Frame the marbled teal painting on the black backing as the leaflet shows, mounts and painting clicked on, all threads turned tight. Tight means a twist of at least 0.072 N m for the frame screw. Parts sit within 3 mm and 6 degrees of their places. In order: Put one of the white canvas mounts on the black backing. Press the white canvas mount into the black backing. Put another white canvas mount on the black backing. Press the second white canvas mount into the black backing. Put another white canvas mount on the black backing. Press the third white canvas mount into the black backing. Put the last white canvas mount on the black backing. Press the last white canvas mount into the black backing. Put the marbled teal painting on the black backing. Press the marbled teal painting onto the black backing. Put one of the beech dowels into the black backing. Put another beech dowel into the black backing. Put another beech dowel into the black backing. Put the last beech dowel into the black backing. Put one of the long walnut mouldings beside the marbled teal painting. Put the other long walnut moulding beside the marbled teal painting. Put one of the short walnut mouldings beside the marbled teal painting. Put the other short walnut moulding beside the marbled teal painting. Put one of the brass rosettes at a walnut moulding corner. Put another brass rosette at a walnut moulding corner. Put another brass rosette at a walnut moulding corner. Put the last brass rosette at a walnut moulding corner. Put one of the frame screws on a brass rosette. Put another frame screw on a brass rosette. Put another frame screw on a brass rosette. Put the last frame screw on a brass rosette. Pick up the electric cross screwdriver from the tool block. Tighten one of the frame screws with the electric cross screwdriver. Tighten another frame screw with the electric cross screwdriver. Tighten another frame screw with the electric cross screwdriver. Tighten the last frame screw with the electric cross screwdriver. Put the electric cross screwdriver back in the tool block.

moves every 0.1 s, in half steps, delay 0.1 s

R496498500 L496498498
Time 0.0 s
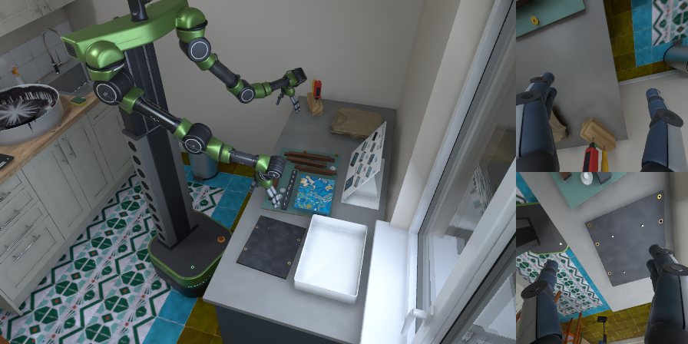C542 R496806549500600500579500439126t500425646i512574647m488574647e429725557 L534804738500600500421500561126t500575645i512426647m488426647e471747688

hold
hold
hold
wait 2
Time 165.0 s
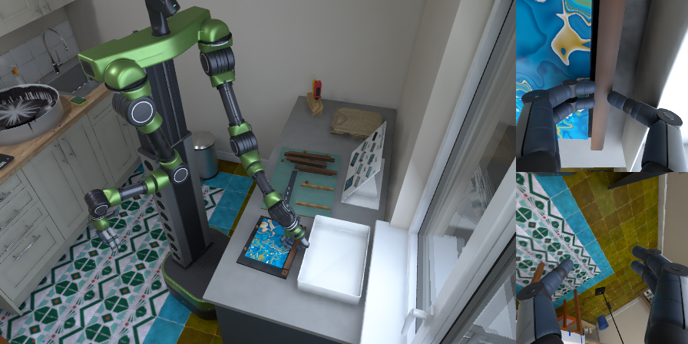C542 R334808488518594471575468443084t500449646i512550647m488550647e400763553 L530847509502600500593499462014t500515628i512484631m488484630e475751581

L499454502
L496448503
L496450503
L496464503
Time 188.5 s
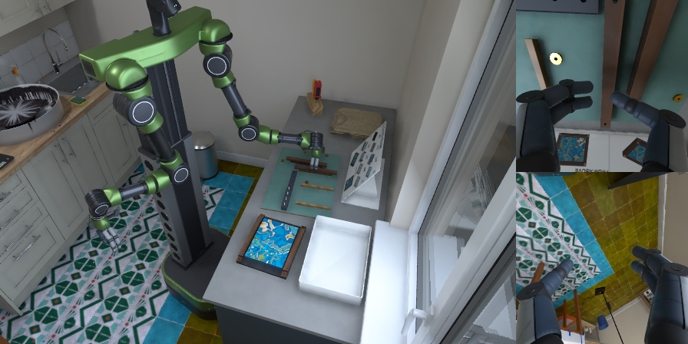C542 R335808489517594471575468443084t500449646i512550647m488550647e400763553 L569839642500600500530500596022t500520630i512481631m488481631e480761625

hold
hold
hold
hold
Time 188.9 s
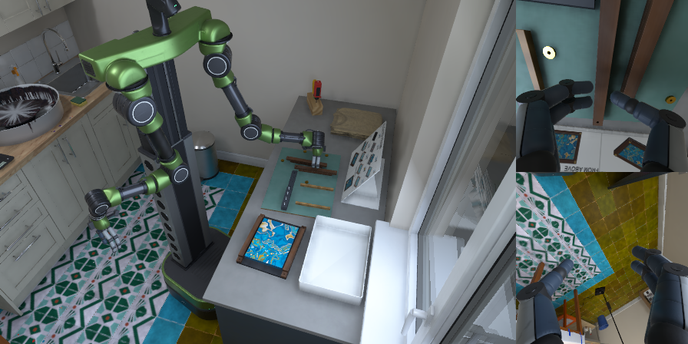C542 R335808488517594471575468443084t500449646i512550647m488550647e400763553 L570839643500600500526500597022t500520630i512481631m488481631e482760625

hold
L497514501
L495528502499500502500
L495542502
L495546502
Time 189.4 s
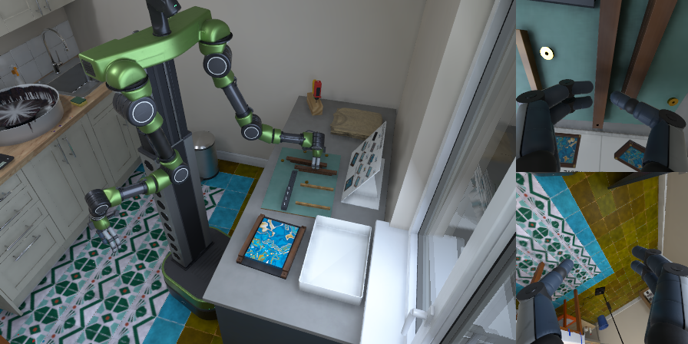C542 R335808489517594471575468443084t500449646i512550647m488550647e400763553 L570843643500600500526500597022t500520630i512481631m488481631e483760625

L495542502
L496534500
L497520501
hold
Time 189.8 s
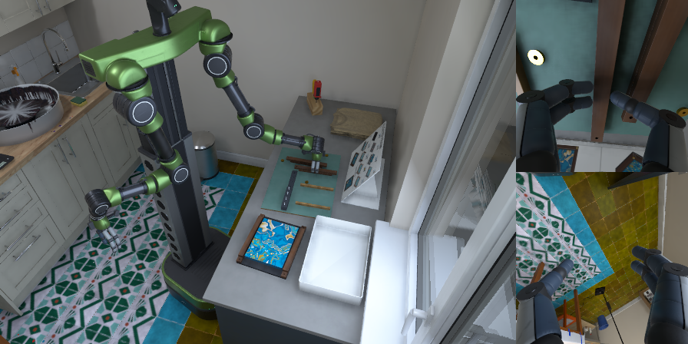C542 R335808489517594471575468443084t500449646i512550647m488550647e400763553 L569849643499600500526500597022t500520630i512481631m488481631e486759625

hold
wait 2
Lt500495500i500505500m500505500
hold
Lt500495500i500505500m500505500
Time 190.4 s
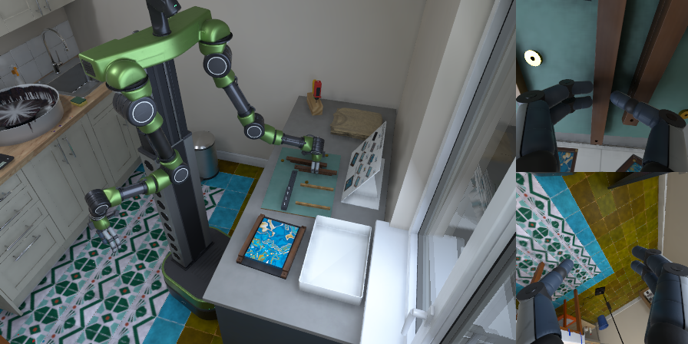C542 R335808488517594471575468443084t500449646i512550647m488550647e400763553 L569849644499600500526500597018t500518630i512482631m488482631e486759625

Lt500499499i500501499m500501499
Lt500497497i500502498m500502498
Li500502498m500502498
Lt500496498i500504498m500504498
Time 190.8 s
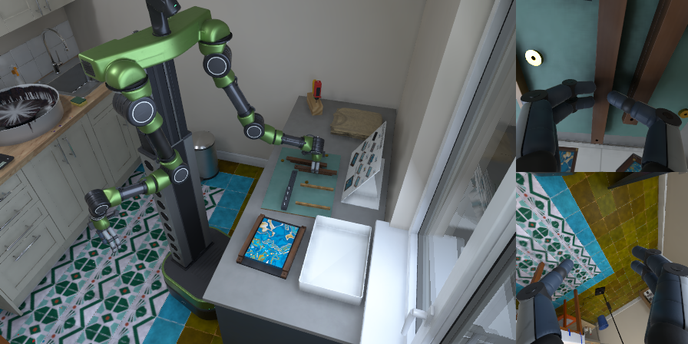C542 R335808488517594471575468443084t500449646i512550647m488550647e400763553 L569849643500600500526500597014t500515628i512484630m488484630e486759625

L497498501t500496499
L497496501t500495498i500505498m500505498
L497494501
Lt500494497i500505498m500505498
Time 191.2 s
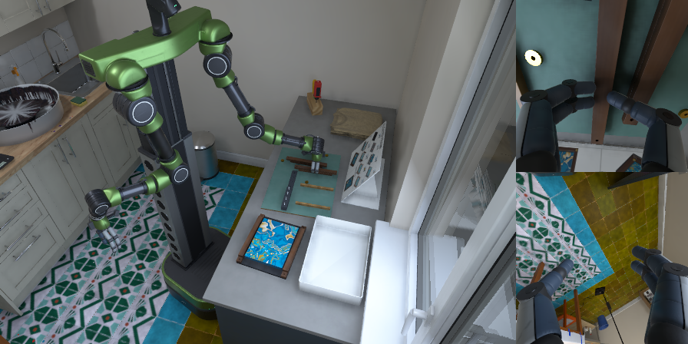C542 R335808488517594471575468443084t500449646i512550647m488550647e400763553 L569849643500600500526500597014t500515629i512484630m488484630e486759625

L498492499
L498486499
L498474499
L498462499
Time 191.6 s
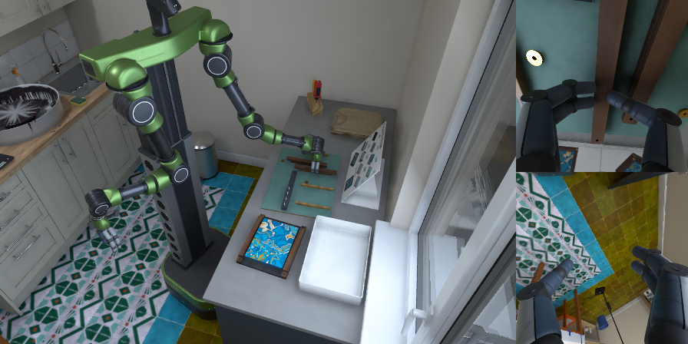C542 R335808489517594471575468443084t500449646i512550647m488550647e400763553 L569848643499600500526500597014t500515629i512484630m488484630e485759625

L498454499
L498456499
L497470501
hold
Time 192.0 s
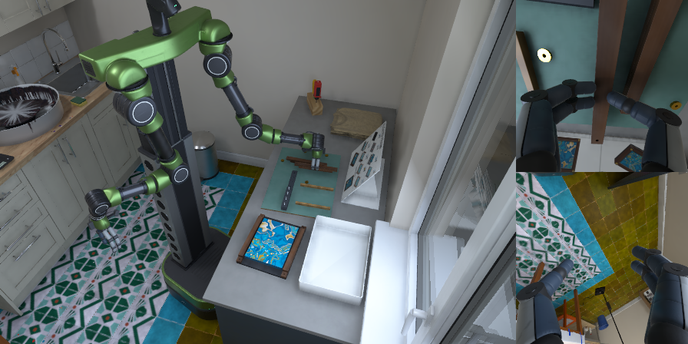C542 R335808489517594470575468443084t500449646i512550647m488550647e400763553 L569842643500600500526500597014t500515629i512484630m488484630e483760625

hold
hold
hold
L488478483500502500500
L478460463500504500500
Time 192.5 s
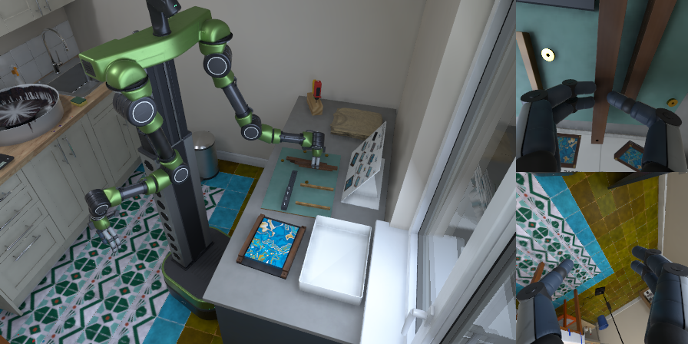C542 R335808489517594471575468443084t500449646i512550647m488550647e400763553 L569841643499600500526500597014t500515629i512484630m488484630e482760625

L460454430
L444460403500506500500
L435472385
L429480378500506500500
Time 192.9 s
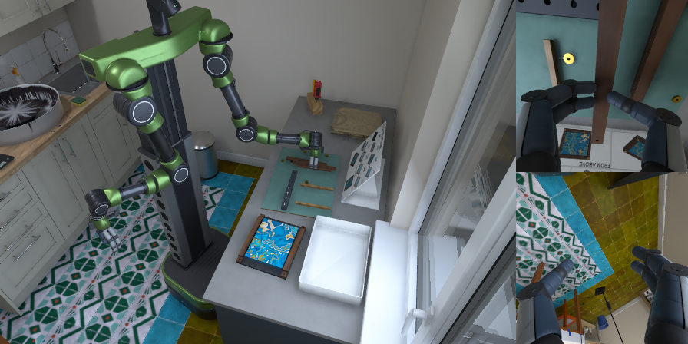C542 R335808489517594470575468443084t500449646i512550647m488550647e400763553 L563834633500600500528500596014t500515629i512484630m488484630e473763622

L428486376
L426490375500504500500
L426494375500504500500
L426494375499506502500
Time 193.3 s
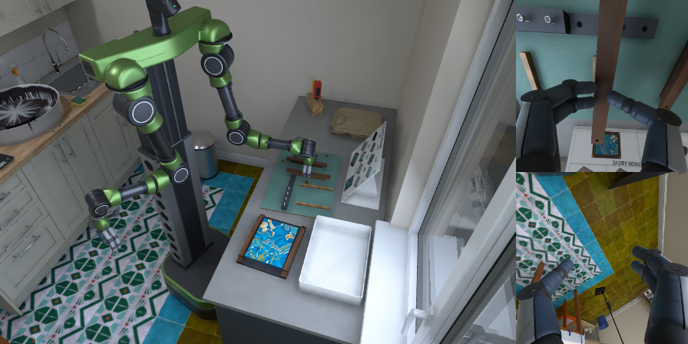C542 R335808488517594471575468443084t500449646i512550647m488550647e400763553 L553832613500600501531499595014t500515629i512484630m488484630e464764620

L426494375
L427494373499506502500
L427496373
L427498373497504501500
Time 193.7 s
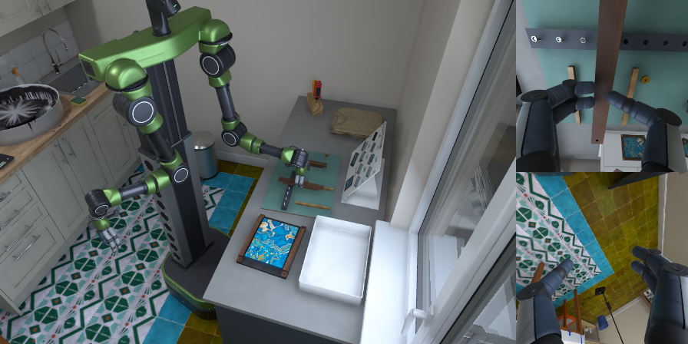C542 R335808488517594471575468443084t500449646i512550647m488550647e400763553 L543832596500600501533499594014t500515629i512484630m488484630e461765619

L426500375497504501500
L428502376497504501500
L428506376499506502500
L432514382
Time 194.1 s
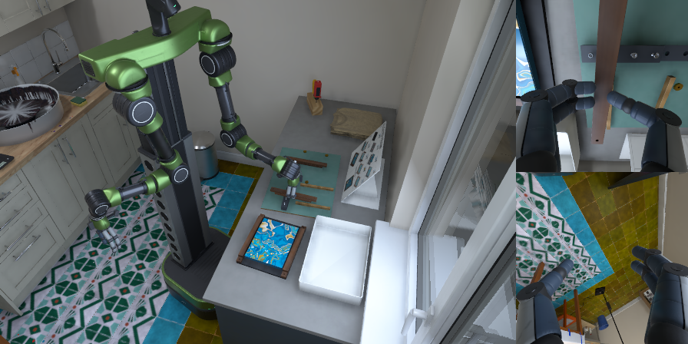C542 R335808488517594471575468443084t500449646i512550647m488550647e400763553 L530832574500600501535499594014t500515629i512484630m488484630e461764615

L443528400499506502500
L457536427
L474530457
L485518480
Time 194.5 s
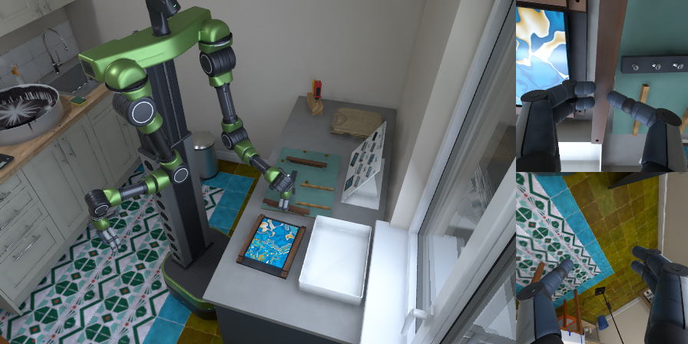C542 R334808488517594471575468443084t500449646i512550647m488550647e400763553 L522836559500600501538499593014t500515629i512484630m488484630e463763609

hold
hold
hold
L493508486501500503500
